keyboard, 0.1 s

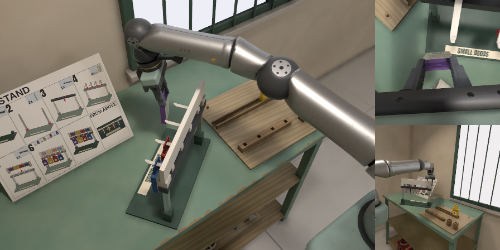R -71 769 762, 23 97 -3, -12 0 -99, 39. Camera 980, 0 76 65, 100 0 0

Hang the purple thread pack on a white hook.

> d2 s4 e3 x2
